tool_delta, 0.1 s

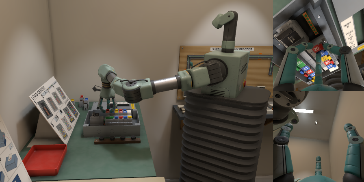R 440 259 1512, -8 -99 -13, -51 -7 85, 142, tips 0 -82 147, 71 41 147, -71 41 147. L -166 508 1315, -1 99 14, -6 -14 99, 32, tips 0 24 146, 22 -12 146, -20 -11 146. Base. Camera 604, 0 29 96, 100 -1 0

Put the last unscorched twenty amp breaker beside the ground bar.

R500500500t500500500i500500500m500500500 L500508499513500500503t500500500i500500500m495497502 B500500500
